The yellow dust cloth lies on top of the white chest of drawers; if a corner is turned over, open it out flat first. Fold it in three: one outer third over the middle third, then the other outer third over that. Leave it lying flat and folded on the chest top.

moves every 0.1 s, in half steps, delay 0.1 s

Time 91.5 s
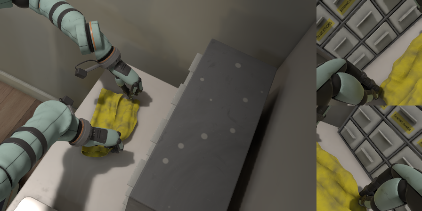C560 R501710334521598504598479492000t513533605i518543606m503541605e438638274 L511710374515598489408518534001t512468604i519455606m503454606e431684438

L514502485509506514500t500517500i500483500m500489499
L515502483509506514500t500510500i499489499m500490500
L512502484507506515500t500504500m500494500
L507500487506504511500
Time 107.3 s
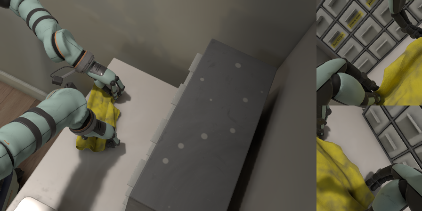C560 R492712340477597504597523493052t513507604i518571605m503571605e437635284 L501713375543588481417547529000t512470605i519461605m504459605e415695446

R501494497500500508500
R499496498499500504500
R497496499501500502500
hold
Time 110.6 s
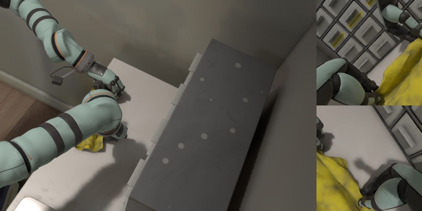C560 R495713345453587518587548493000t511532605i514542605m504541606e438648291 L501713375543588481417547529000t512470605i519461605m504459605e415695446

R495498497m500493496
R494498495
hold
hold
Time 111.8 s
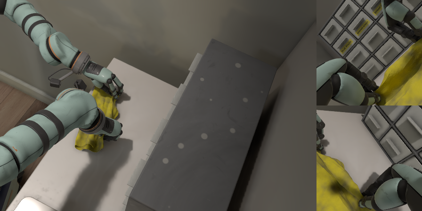C560 R495712344486598514599515492000t510532605i514542605m502541606e437636283 L501711375558578476426562526000t512470605i519461605m504459605e408703445

R495490497497500463500 L497492499492500482500
R495490497495500464500 L497492499492500482500
R495492497495502464500 L497492499494500481500
R495492497496502461500 L498490501494500481500
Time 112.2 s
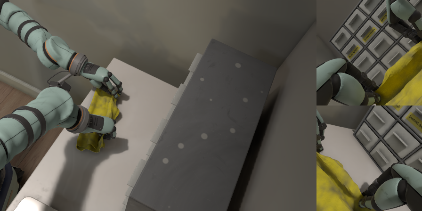C560 R495710344514598510599487492000t510532605i514542605m502540606e435629286 L501710375568568472436573523000t512470605i519461605m504459605e403710441

R495492497497500463500 L497492499494500481500
R495494497497500470500 L497492499495500483500
R497494499497500478500 L497494499496500489500
R497494499498500488500 L497496499498500494500
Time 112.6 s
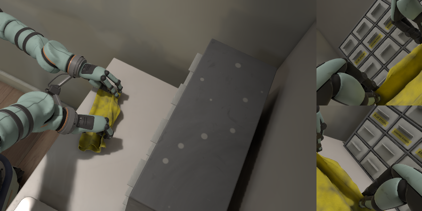C560 R496709344536593508593464493000t510532606i514542605m502540605e434628291 L501709375575558470445581520000t512470605i519461605m504459605e398716437

hold
hold
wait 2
R499498498
hold
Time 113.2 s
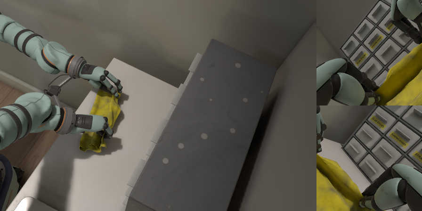C560 R496709344538592508593463493000t510532606i514542605m502540605e434628291 L501709375576558470446582519000t512470605i519461605m504459605e398717436

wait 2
Rt504518493i502490496m501497498
R497496499501500504500t503505498i503501500m501507500
R498494501500500508500t502489499i502517501m500518500
R497490499500500513500t501484499i501521501m500518500
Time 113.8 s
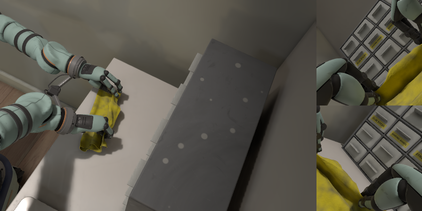C560 R496709344536593508593465493000t511531605i517542605m503544605e434628291 L501709375576558470446582519000t512470605i519461605m504459605e398717436

R497482499502500518500t501483499i501520499m501512499
R500478500503500524500t500490500m501509500
R501480502504500520500t500496500i500505499
R503484503505500515500i500501500
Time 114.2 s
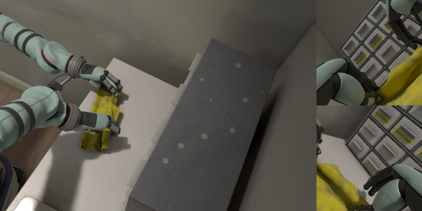C560 R496706344522597509597479492034t513515605i518563605m503561605e434626287 L501709375576558470446582519000t512470605i519461605m504459605e398717436

R505482503505498517500
R508480504509498520500
R511484507510500524500
R514488510508500525500
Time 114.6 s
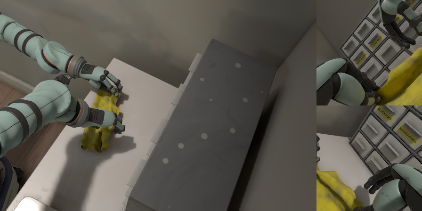C560 R497703346505599515600497492036t513515605i518563605m503563605e435628285 L501709375576558470446582519000t512470605i519461605m504459605e398717436

R514494512508500525500
R514498512508500525500
R514500512507500523500
R514500512507500521500
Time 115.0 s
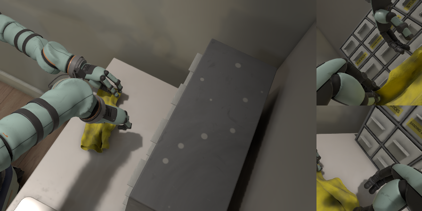C560 R500703349488597520599514492036t513515605i518563605m503563605e437635287 L501709375576558470445582519000t512470605i519461605m504459605e398717436

R511500509505500517500
R506498505504500511500
hold
R497496499
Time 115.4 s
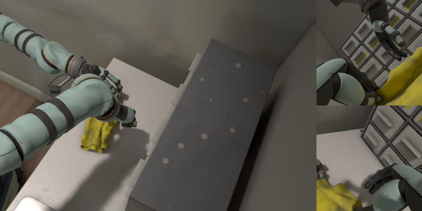C560 R503703351476594523596526493036t513515605i518563605m503563605e437641291 L501709375576558470445582519000t512470605i519461605m504459605e398717436

R496496499500500500500
hold
hold
R497498497
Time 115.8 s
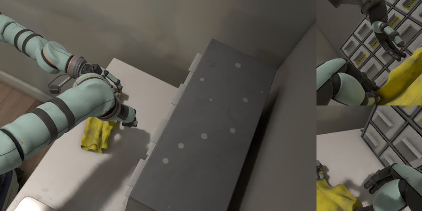C560 R502703352476594523596526493036t513515605i518563605m503563605e437641291 L501709375576558470446582519000t512470605i519461605m504459605e398717436

hold
hold
R496512499503504503500
R494528502505506509500
R493536504506506513500 L499496498
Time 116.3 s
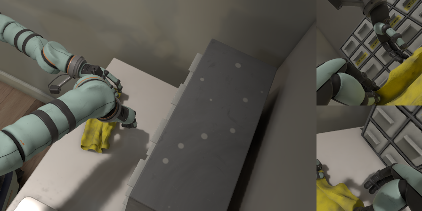C560 R502706352474593525595529491036t513515605i518563605m503563605e437644292 L501709375576558470446582519000t512470605i519461605m504459605e398717436

R487536506505504515500
R475526506504502518500
R466512506504502518500
R464490505502500514500
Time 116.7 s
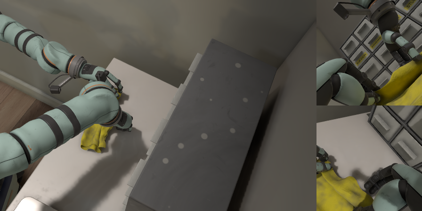C560 R497713354461587529590543490036t513515605i518563605m503563605e437649295 L501709375576558470446582519000t512470605i519461605m504459605e398717436

R468474504501500510500
R477466501501500502500
R487466498499500496500
R493478498
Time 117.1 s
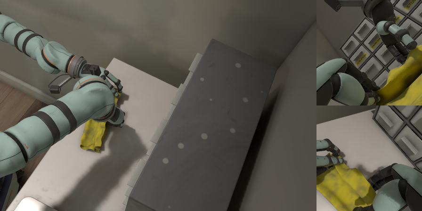C560 R493707355460587529589544490036t513515605i518563605m503563605e437643292 L501709375576558470446582519000t512470605i519461605m504459605e398717436

hold
hold
R499496498501500504500t500506500i500495500m500495500
R501494497502500506500
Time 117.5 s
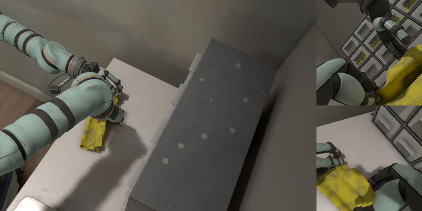C560 R493706355459586529588546490031t513517605i518561605m503561605e437644292 L501709375576558470446582519000t512470605i519461605m504459605e398717436

R503494497502500508500t500506500i500495500m500495500
R503496497500500508500t500505500i500495500m500495500
R503496497500500506500t500505500i500495500m500495500
R501494497501500504500t500505500i500495500m500495500
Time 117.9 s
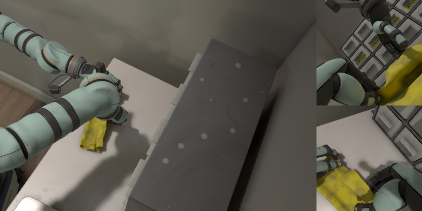C560 R495706355454584529586551490018t513524605i518555605m503555605e437647297 L501709375576558470446582519000t512470605i519461605m504459605e398717436

R501496496t500504500i500495500m500495500
R501498496t500505500i500495500m500495500
R501498496499500498500t500505500i500495500m500495500
R501500497501500496500t500505500i500494500m500495500
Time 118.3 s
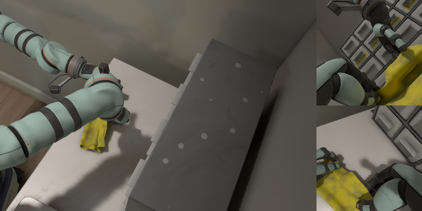C560 R496706355454584530586551490008t513528605i518550606m503550605e436648298 L501709375576558470446582519000t512470605i519461605m504459605e398717436

R501500497500500494500t500505500i500494500m500495500
R501498496498500494500t500505500i500494500m500494500
R501498496498500494500t500505500i500494499m500494500
R499498496500500494500t500506500i500493498m500494500
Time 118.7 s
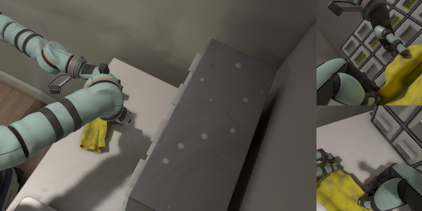C560 R497706355457586529588547490000t513533605i518545606m503543606e436648298 L501709375576558470446582519000t512470605i519461605m504459605e398717436

Rt500507499m500494499
Rt500507498i499495499m500497499
Rt501514495i498491497m501495497
Rt502521492i498487495m501493496
Rt502523491i498486494
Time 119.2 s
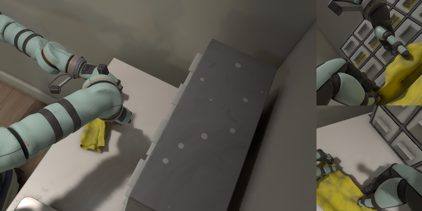C560 R498706354459586529588546490000t513533606i519542606m504541606e437647297 L501709375576558470446582519000t512470605i519461605m504459605e398717436

Ri498487494
Rt502522492m501492496
hold
hold
R492496496
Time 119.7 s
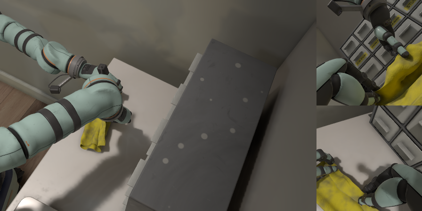C560 R497706355459586529588546490000t513534606i518543606m506542607e437647297 L501709375576558470446582519000t512470605i519461605m504459605e398717436

Ri498486494
hold
R497496497
hold
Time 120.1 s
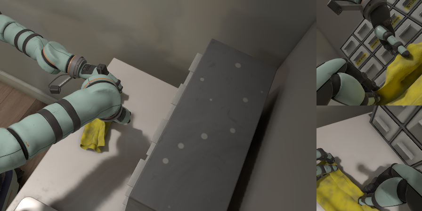C560 R497706354459586529588546490000t513534606i518543606m506541607e437647296 L501709375576558470446582519000t512470605i519461605m504459605e398717436

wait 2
Lt502486495i498507497m500504498
Lt501496498i499496501m500495500
L497494499t501506500i499486502m500487501
Lt501510500i500482502m500484500
Lt501511500i499482500m500487499
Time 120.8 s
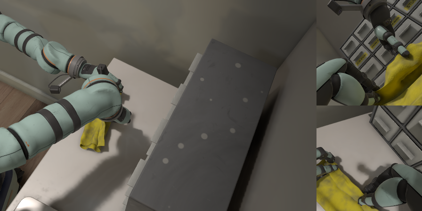C560 R497706354459586529588546490000t513534606i518543606m506541607e437647296 L501708375576558470446582519011t513474604i519452607m503448606e398717436

Lt500506500i499488499m500493499
Li499495499
hold
hold
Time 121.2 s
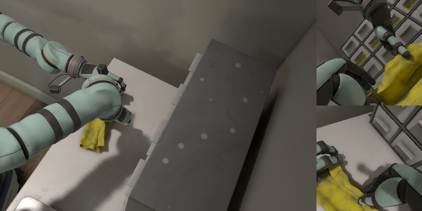C560 R497706354459586529588546490000t513534606i518543606m506541607e437647296 L501708375576558470446582519026t513480604i518441606m503441605e398717436

hold
R495496497499500496500
R495496497500500494500 L497494499499502498500
R495494497498500488500 L495492497500506500500
R493494498498500480500 L493492498501508504500
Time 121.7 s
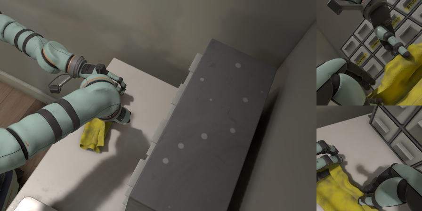C560 R497706354462588529590543490000t513534606i518543606m506541607e437645294 L501708375576557468446582520026t513480604i518441606m503441605e398716438

R491492499497500471500 L491490499502510506500
R491492499495500466500 L487490498504512505500
R489492499495500466500 L482492497504512507500
R489494499498500467500 L480496496506514511500
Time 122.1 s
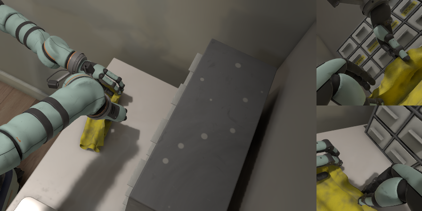C560 R497706354482595526597521489000t513534606i518542606m506541607e436636289 L499707374571561464445579526026t513480604i518441606m503441605e400708445

R491494499497500471500 L479500494506512511500
R492496500497500478500 L482504495506508511500
R492496500500500485500 L485502498504504507500
hold
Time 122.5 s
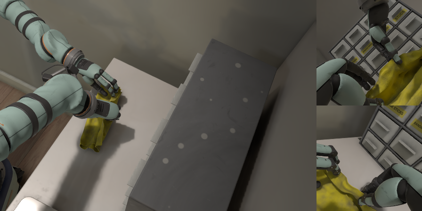C560 R496705355501597524599501489000t513534606i518542606m506541607e435630289 L495708374563568461441574533026t513480604i518441606m503441605e401701450

hold
hold
hold
hold
R499496498
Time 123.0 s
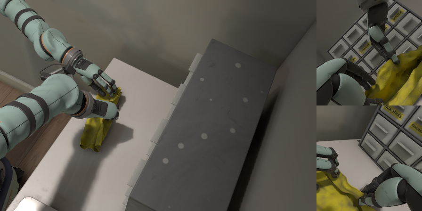C560 R496705355502597524599500489000t513534606i518542606m506541607e435630289 L494708374562568461441573533026t513480604i518441606m503441605e401701450

hold
R497498499
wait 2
R497496499
L497498499t500497500i500505499m500502500
L493500498t500495500i500507499m500504500
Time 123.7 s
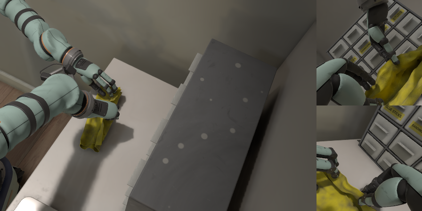C560 R496705355502597524599500489000t513534606i518542606m506541607e435631289 L494708374562568461441573533025t513480604i518442606m503442605e401701450

L489504499t500495500i500506500m500504500
L487508500t500496500i500504500m500504500
L489512499t500496500i500504500m500505500
L492514500501500502500t500496500i500505500
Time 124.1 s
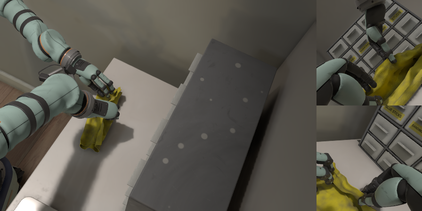C560 R496705355502597524599500489000t513534606i518542606m506541607e435631289 L493710374562568461441573533015t513475604i518449605m503446605e399703450

R497496499499500498500 L494516502503500503500t500496500m500505500
R497498497500500492500 L494516502503500503500t500496500m500504500
R495500497499500484500 L494514500503500503500t500496499i500503499m500501500e503492503
R489500499497500478500 L496508499t500499500i500501500m500502500e505492503
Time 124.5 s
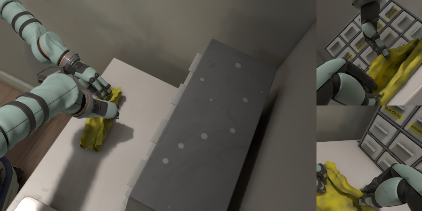C560 R496706354507597524599496489000t513534606i518542606m506541607e434629290 L492715374561570462439571534005t513470604i518453605m503452605e398702450

R485500500496500474500 L498504501t500498499i500503499e502500499
R484504501498500473500 L497502499t500494498i500505498m500503499
R482506502498500473500 Lt499502501i500501500m500501500
R480508502497500476500 Lt500498499i500502499m500501499
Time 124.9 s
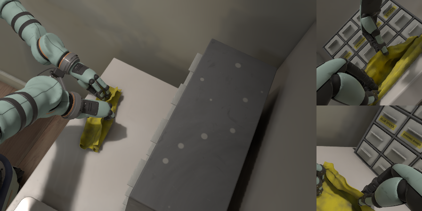C560 R494707355525594522597477489000t513534606i518542605m506541607e433627294 L491716374560571463439571535000t513465603i518456604m503454605e398702450

R478508503497500478500e499512517 Lt500504502i500497501m500499501
R480508502498500482500e506522511 Lt499505502
R485506500498500488500e504516505
Re503510501 Lt499506502
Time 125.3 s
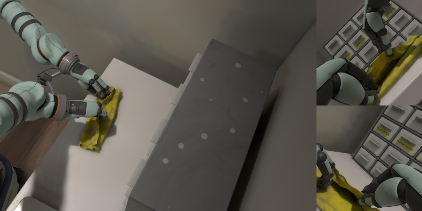C560 R490709356540589520592461490000t513533606i518542605m506541607e433630297 L491716374560571463439571535000t513465603i518453605m503453606e398703451

Lt500507502
R496498499
R497498499 Lt500507502
Lt500508502
